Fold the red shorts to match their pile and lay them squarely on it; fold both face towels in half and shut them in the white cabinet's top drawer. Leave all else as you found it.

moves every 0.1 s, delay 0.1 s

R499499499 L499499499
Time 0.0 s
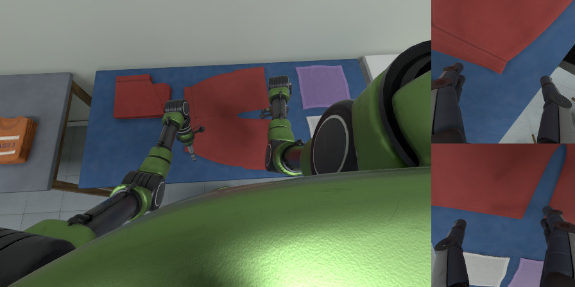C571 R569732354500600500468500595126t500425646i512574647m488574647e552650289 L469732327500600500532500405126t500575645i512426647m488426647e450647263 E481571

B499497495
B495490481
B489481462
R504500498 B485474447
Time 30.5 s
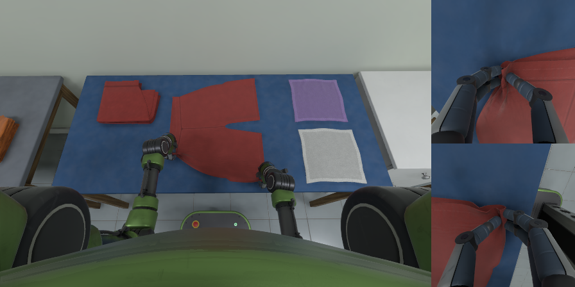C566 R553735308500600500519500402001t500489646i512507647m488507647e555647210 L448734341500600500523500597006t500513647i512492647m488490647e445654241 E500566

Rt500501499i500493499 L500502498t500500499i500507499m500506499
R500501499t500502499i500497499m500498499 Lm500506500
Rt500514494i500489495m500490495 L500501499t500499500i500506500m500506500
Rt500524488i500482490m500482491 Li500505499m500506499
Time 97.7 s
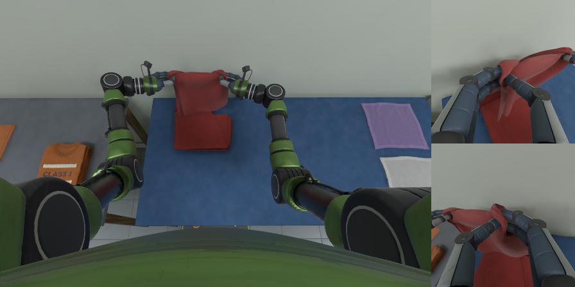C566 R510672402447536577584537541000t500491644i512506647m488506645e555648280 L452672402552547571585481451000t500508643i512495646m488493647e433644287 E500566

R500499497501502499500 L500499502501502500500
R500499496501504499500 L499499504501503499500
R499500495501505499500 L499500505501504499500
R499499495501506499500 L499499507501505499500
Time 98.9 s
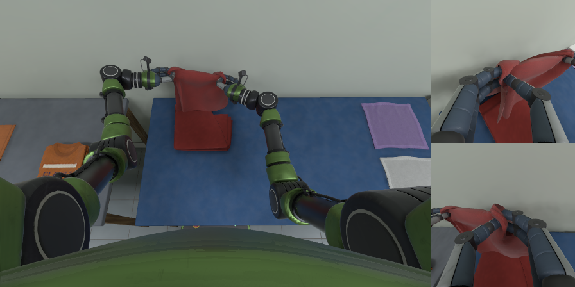C566 R509672400462536585591532527000t500491644i512506647m488506645e554651270 L452672409561544566578482440000t500508643i512495646m488493647e429635301 E500566

L500499503501502500500
hold
hold
hold
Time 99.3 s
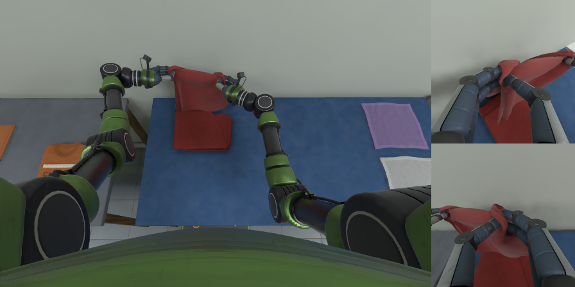C566 R509672399465536586592531524000t500491644i512506647m488506645e554652269 L452673410563544564576482438000t500508643i512495646m488493647e428633303 E500566

hold
hold
R501502499 L500501498
R501509499e500509502 L500508498e499506503
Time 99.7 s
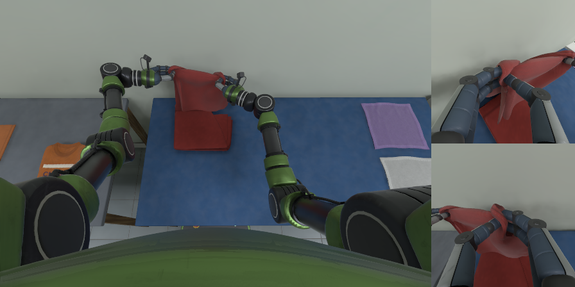C566 R509673399465536587592531524000t500491644i512506647m488506645e554652269 L452673410563544564576482438000t500508643i512495646m488493647e428633303 E500566

R501518499e500517502 L500517498e499515503
R501528498e500525502 L501527499e499522504
R501530499e500527502 L501530499e499524504
R501530499e500527502 L501529499e499524504
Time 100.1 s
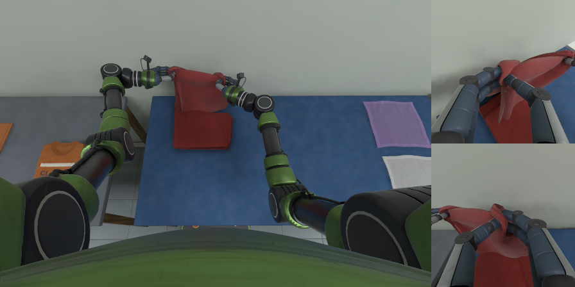C566 R509674399465536587592531524000t500491644i512506647m488506645e554651269 L452674410563544564576482438000t500508643i512495646m488493647e428632304 E500566

R501527499e500527502 L500526498e499525503
R501525498e500527501 L500525498e499525502
R500523498e500527501 L500523498e499526502
R500517498e500526501 L500518498e500525501
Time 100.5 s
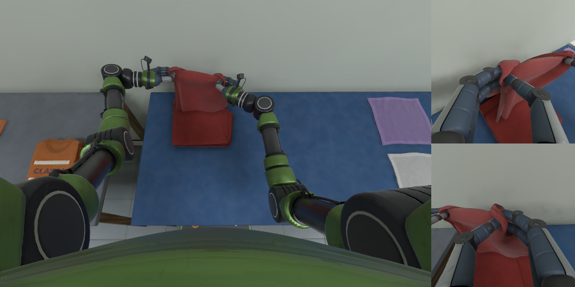C566 R509674399465536587592531524000t500491644i512506647m488506645e554652269 L452674410563544564576482438000t500508643i512495646m488493647e428633304 E500566

hold
R501503499
hold
hold
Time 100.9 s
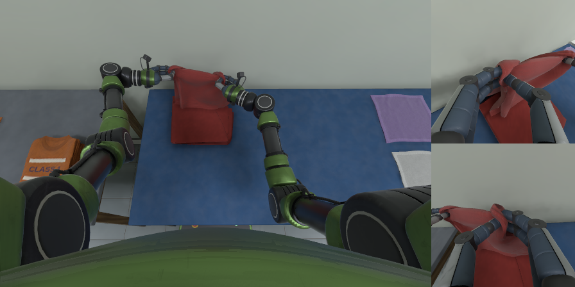C566 R509672399465536587592531524000t500491644i512506647m488506645e553652269 L452672410563544564576482438000t500508643i512495646m488493647e428633303 E500566

hold
R501500496 L501498496
R501500494501501500500 L501498494
R501500490 L501499490
R501499488 L501499487
R501500486501500501500 L501500484501500500500
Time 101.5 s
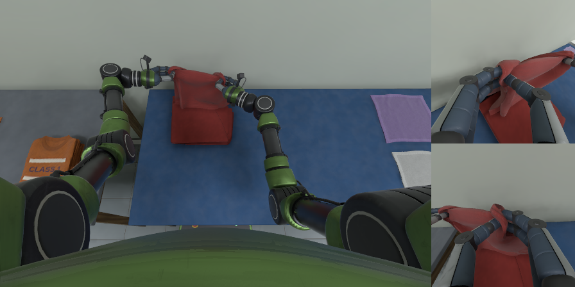C566 R509673398466536587592531523000t500491644i512506647m488506645e554652266 L452672408563544564576482438000t500508643i512495646m488493647e429635301 E500566

R501501485 L500500483
R501501484502499501500 L500501482502499501500
R501501482 L500501481
R501502481 L501502479
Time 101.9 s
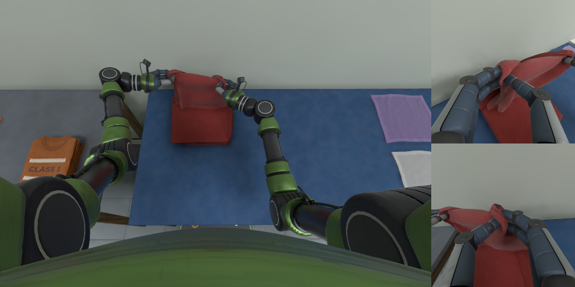C566 R509673393465534587592532524000t500491644i512506647m488506645e554653262 L452673403562543565577483438000t500508643i512495646m488493647e430640295 E500566

R501502480502499500500 L500501477502499500500
R501503479 L500502476
R501503479502499501500 L500503475502499500500
R501503479502498501500 L501503475501499500500
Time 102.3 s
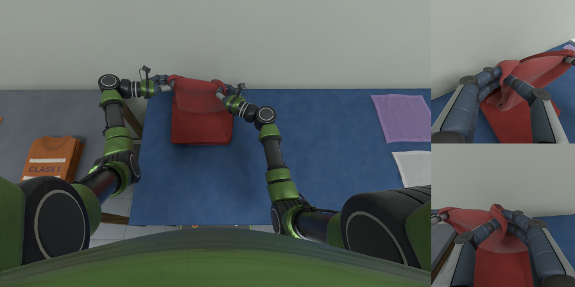C566 R509674388465533587592531525000t500491644i512506647m488506645e555654258 L452674397561543566577484439000t500508643i512495646m488493647e431643289 E500566

R502504479 L501504475502498500500
R502505479502498500500 L501504475
R502505480502498500500 L500505475502498500500
R501506480 L500505475502498500500
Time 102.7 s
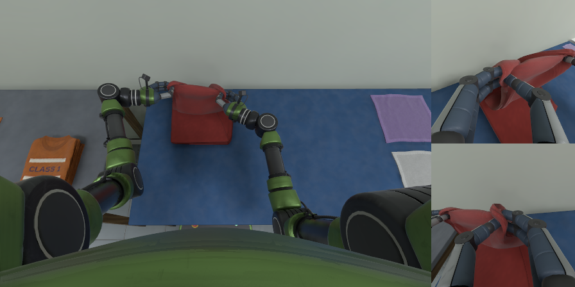C566 R509676381462531587591531528000t500491644i512506647m488506645e555655251 L452675389560542568579486440000t500508643i512495646m488493647e434648279 E500566

R501506481501498501500 L500506476
R501506481501498501500 L500506477501498501500
R501506483501498501500 L500506478501498501500
R501506485501498500500 L500506480501498501500
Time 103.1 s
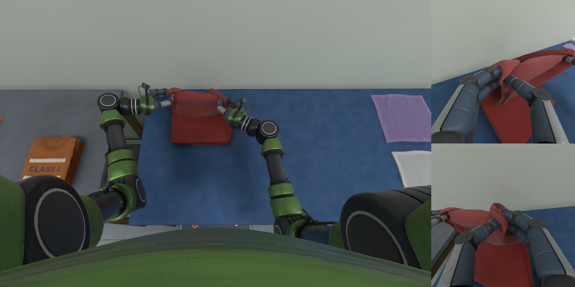C566 R509678375460530587590532530000t500491644i512506647m488506645e556655246 L452677382558541570580487441000t500508643i512495646m488493647e436651271 E500566

R501506486501498500500 L500505482501498500500
R501504488501498500500 L500504485501498500500
R501504490 L500504487
R501502493501499501500
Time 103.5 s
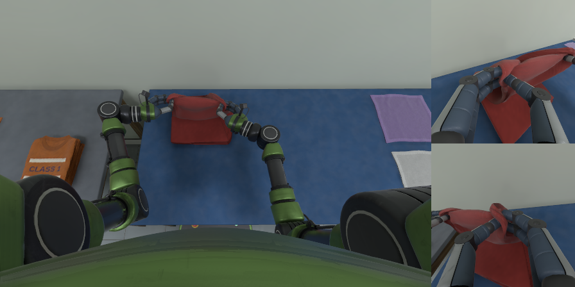C566 R509680372459529586589531532000t500491644i512506647m488506645e556655244 L452679377557541572581488443000t500508643i512495646m488493647e438652267 E500566

hold
hold
L500499498
hold
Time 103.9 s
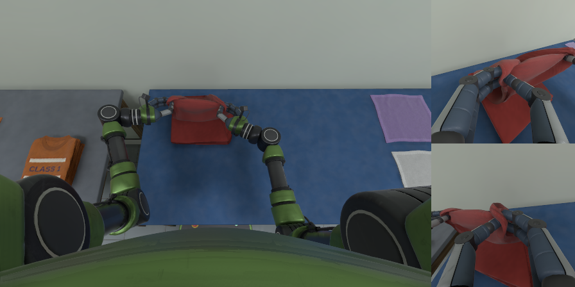C566 R509680370458528586589532533000t500491644i512506647m488506645e556655243 L452680375556540572582488444000t500508643i512495646m488493647e438653265 E500566

hold
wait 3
R500500497500500499500 L500500496501500500500
R500502494500499499500 L500502493
R501503492 L500504490501499500500
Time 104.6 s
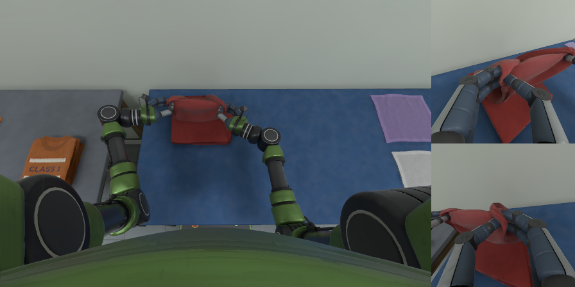C566 R509681370458529586589531533000t500491644i512506647m488506645e556655243 L452680374556540572582488443000t500508643i512495646m488493647e438653264 E500566

R501505490501498500500 L501505488501499500500
R501506489 L501506486501498500500
R501507487501498500500 L500507485
R501508487 L500508483501498500500
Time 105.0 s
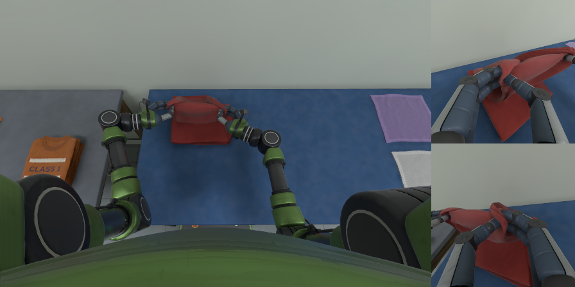C566 R509682367456528585588531535000t500491644i512506647m488506645e556655241 L452682371555539574582489445000t500508643i512495646m488493647e439653261 E500566

R501510486501498500500 L500510482502498500500
R501511486502498500500 L500511482
R501513486502498500500 L500513482502498499500
R501514486502498500500 L500513482502498500500
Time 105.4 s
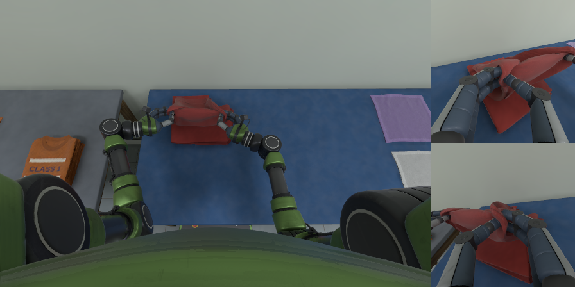C566 R509686363454527585588530538000t500491644i512506647m488506645e556654238 L452686365553538575584489446000t500508643i512495646m488493647e442654255 E500566

R501515486 L500515481502498500500
R501516485501498500500 L500516481502498500500
R501518485501498500500 L500518481502498500500
R501519486502498500500 L500519482502498500500
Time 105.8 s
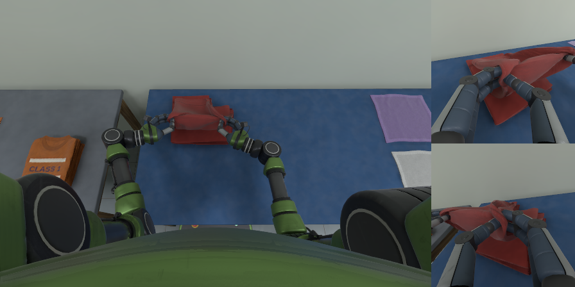C566 R509691359453526584587530539000t500491644i512506647m488506645e556654237 L452691361552537577585490448000t500508643i512495646m488493647e444655250 E500566

R501520487502498500500 L501521482502498500500
R501521488502498500500m500481490 L501521484
R501521489502498500500 L501521486502498500500
R500521491502498500500 L500520489
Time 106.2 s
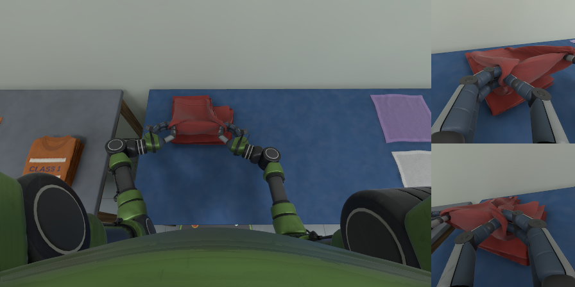C566 R510698355451524584586529542000t500491644i512506647m488506645e556654237 L452698355550535579586491449000t500508643i512495646m488493647e446655246 E500566

R500520493 L500520490502499500500
R500518494502499500500 L500519492
R501517495 L500517493502499500500
R501516496502500500500 L500516495
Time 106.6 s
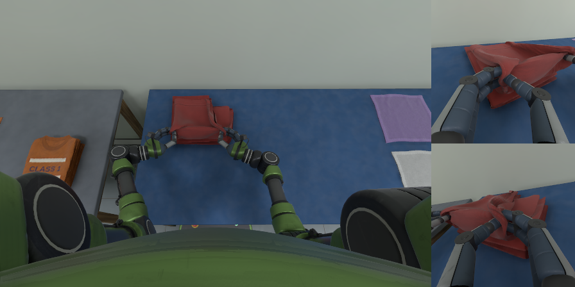C566 R509704353450522583585528544000t500491644i512506647m488506645e556654238 L452704353550533580586492450000t500508643i512495646m488493647e446655245 E500566

R501515497 L500515495
R500513497502500500500 L500513497501500500500
R500512498 L500512497501500500500
R500510498 L500510498
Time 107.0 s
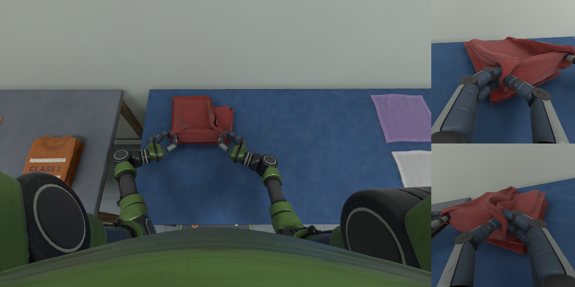C566 R510709352450521584585527544000t500491644i512506647m488506645e556655241 L452709352549532581587493450000t500508643i512495646m488493647e446655246 E500566

R501509499 L500508499501500500500
L500505499
R501503499
hold
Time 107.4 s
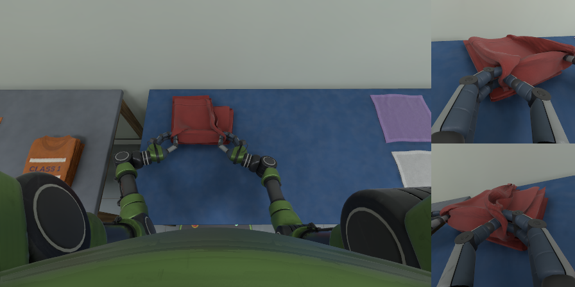C566 R510712352450521584585527545000t500491644i512506647m488506645e556655243 L452712352549531581587493450000t500508643i512495646m488493647e445655247 E500566

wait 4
R500500500
hold
hold
hold
